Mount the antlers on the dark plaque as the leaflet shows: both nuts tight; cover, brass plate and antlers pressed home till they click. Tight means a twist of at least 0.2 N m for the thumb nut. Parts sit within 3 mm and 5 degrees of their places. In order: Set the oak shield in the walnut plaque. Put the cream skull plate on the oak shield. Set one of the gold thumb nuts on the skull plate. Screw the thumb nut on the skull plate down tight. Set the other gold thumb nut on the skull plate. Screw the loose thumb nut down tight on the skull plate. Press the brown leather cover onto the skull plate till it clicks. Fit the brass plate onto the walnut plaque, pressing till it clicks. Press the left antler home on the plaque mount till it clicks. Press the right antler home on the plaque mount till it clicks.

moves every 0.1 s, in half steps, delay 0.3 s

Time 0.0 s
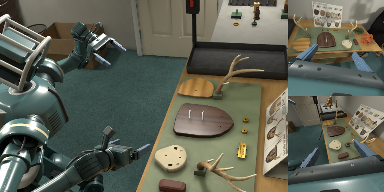C537 R472700454551542575586481453110e376699388 L452693583576546454446504416110e392728649

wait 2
R501506506496500505500
R504512511494500511500
R508518516493502517500
R513524517488506523500
R519526514484512525500
R530522510484520525500
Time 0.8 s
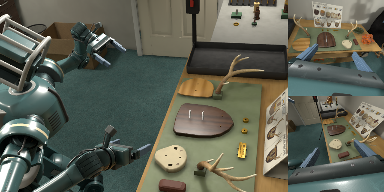C537 R472701455549545574587483453110e378700388 L452693583576546454446504416110e392728649

R536516505486530522500
R540508500489536519500e566526522
R538502496493536517500e567526524
R534500495495536514500e553522522
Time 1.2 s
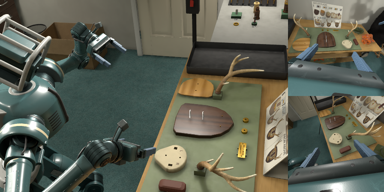C537 R476707458545561565585494447110e392706390 L452693583576546454446504416110e392728649

R526496495497530508500e539514519
R517494497499520504500e526508512
R508500499
hold
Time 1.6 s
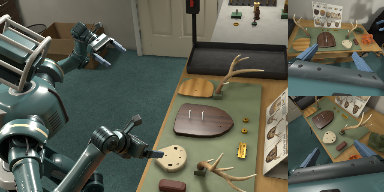C537 R484708457552570549569500427110e405711395 L452693583576546454446504416110e392728649

hold
hold
R500500500
B501501499
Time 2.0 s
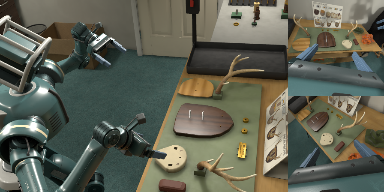C537 R486707457555572544562501422110e408712396 L452693583576546454446504416110e393728650

B503504497
B506508495
B509512493
B513516490
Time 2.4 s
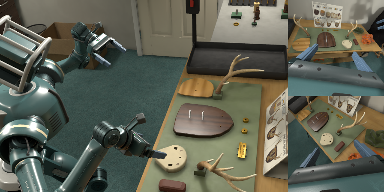C537 R486707457555572544562500422110e408712396 L452693583576546454446504416110e393728650

B516519487
B518523485
B520526483
B522528482
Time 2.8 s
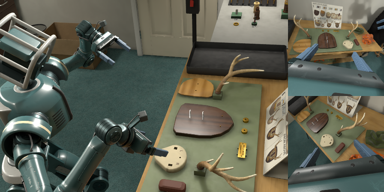C537 R488707459556571543560500420110e409712400 L457693586575546452444504417110e399728654

B524530480
B526533478
B528535477
B530536476
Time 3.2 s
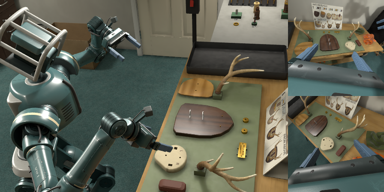C537 R493707465558571539556500417110e411712409 L469693593572546448440504420110e413728663

B530537476
B531538475
B531539475
B531539474
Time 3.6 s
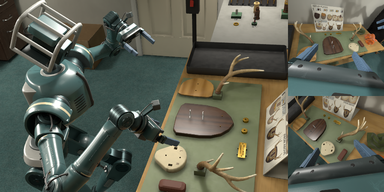C537 R500707471560571535550500413110e414712421 L485693601568546443434504425110e433728674

B531538474
B531537475
B530537476
B528536477
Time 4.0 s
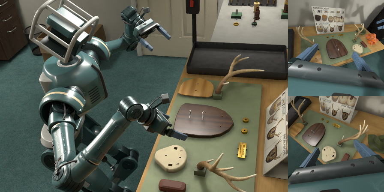C537 R509707478563572531543500410110e418712434 L503693608564546438429504430110e457728685

B526533478
B525531480
B523529481
B521526483
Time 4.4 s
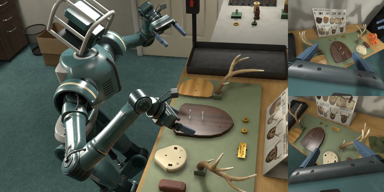C537 R517707483565572526537500407110e424712447 L520693614559546434424504435110e480728694

B518523485
B516520487
B513516489
B510512492
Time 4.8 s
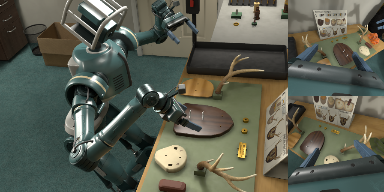C537 R523707487566572522532500405110e429712456 L534693617555546431421504439110e499728700

B507509494
B504505496
hold
hold
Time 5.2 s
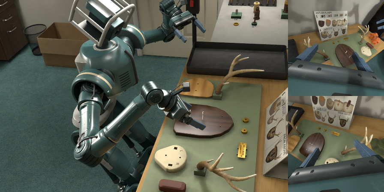C537 R527707489567572520529500404110e432712461 L542693619553546429419504442110e510728703

hold
hold
R502512524498494503460 L507508518506508502460
R503524550494488505460 L512522534516516505460
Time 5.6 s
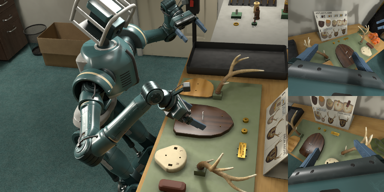C537 R527707489567572520528500404110e432712462 L542693619553546429419504442110e512728703

R508538580491482508460 L517552547526524505460
R509550599490476510460 L518582550532532507460
R510556612489474512460 L516602552538536509460
R509558616489472512460 L515612553540538510460e465518517
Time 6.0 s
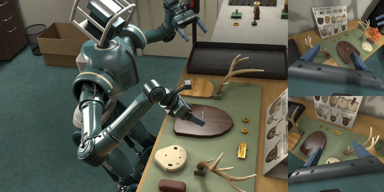C537 R527709494565573522532499405095e434713462 L544695622548551429415506447099e510729704

R506558619488472513462 L514614555541538508460e463496527
R506558619486472512500 L514612555541538508467e461472539
R508558618487472510500 L514612555541540508500e476466529
R509558616489470512500 L512614551538540509500e489468519
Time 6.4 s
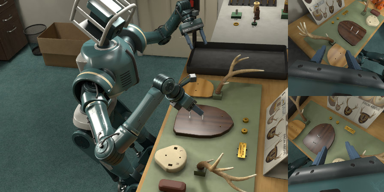C537 R530722520552581527552495415054e448716465 L548718634525573437404512476059e504735707

R509558616488470513500 L509614544538538509500e502476507
R508558618488472513500 L507612538537536507500
R508558618489472512500 L505600526532530507500
R507558615489472512500 L503586517526524505500
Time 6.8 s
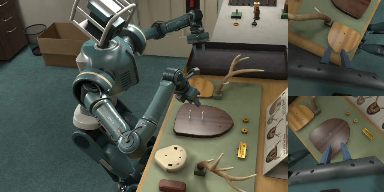C537 R532735545538588529569493428030e468720475 L551743645504590457401509508030e498729713

R507556615489472512500 L501564506516514502500
R507556615489472512500 L498544496506506499500
R508556613489472512500 L499522494
R508556608489474512500 L500506497500500500500
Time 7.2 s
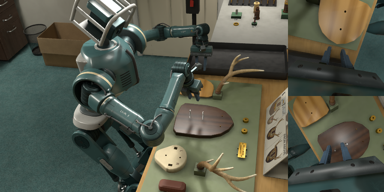C537 R533746567526593528582495443030e485723491 L552762650494597476404501528030e501731710

R507552595491478508500
R506548576492482507500 L500500500
R506542549495488504500
R506536529
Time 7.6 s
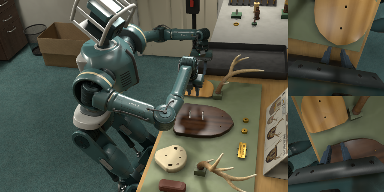C537 R535758591511597523592498461030e497724513 L552768650493598479405500531030e501733710

R504522511
R500508503
hold
hold
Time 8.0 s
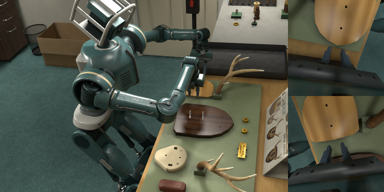C537 R537768603506598520595500470030e500726526 L552768650493598479405500530030e501733710

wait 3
R500514503 L497514498
R501530506502500501500 L495528496501498498500
R500534507 L495532496
R501528506 L498526496
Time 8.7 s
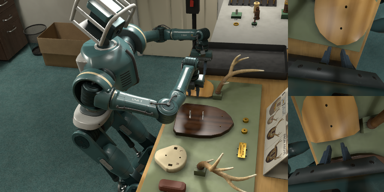C537 R537768603506598520595500470030e500726526 L552768650493598479405500530030e501733710

R500516503 L500514497
R500506500 L500506500
hold
hold
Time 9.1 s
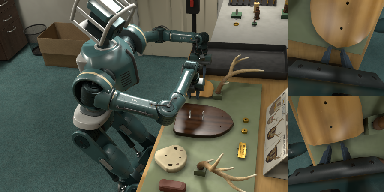C537 R537774604506598521595501470030e500729527 L551773649494598480404501530030e499734710

R502500501 L500500497
R502498511501500498500 L497500490497502500500
R502496521504498498500 L494498481494502501500
R504496525506498499500 L492498477494502501500
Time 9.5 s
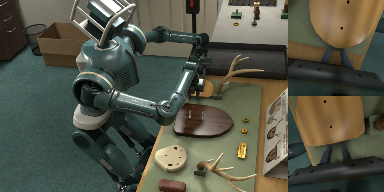C537 R537775604506598521595501470030e500730527 L551774649494598480404501530030e499734710

R503492530 L490500470493502502500
R500492530507498498500
R500492527 L489502474
hold
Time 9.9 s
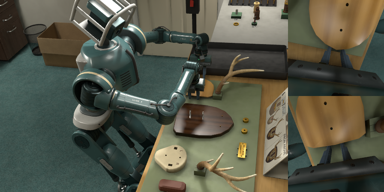C537 R537775606506598521595501470030e500730528 L551774648495598479404501530031e499735710

hold
hold
R500476527 L490482473490504503500
R497458525511500496500 L490466470490506503500
R480450513511510496500 L487458458490516503500
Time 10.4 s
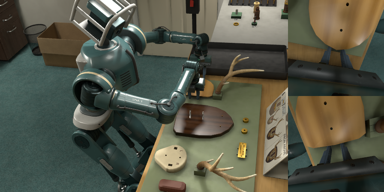C537 R537775606505598519595501470030e500729529 L551774648494598480404501530031e500735709

R464454501510520497500 L484462441490526503500e535508473
R458462493510528497500 L482468430490532503500e541504468
R457470491511530496500 L480476426490534503500e542502467
R457476491511530496500 L479482425490534503500e541500465
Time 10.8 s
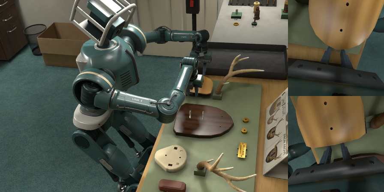C537 R534768604507598519593500464030e500727527 L550767645493598480406501535031e502734708

R460478490510530497500 L476484425492534504500e540502463
R462478491510530497500 L474484424491534506500e541498461
R464478491508530496500 L473484425491534506500e540492463
R467478491508530496500 L471484424491534506500e540484463
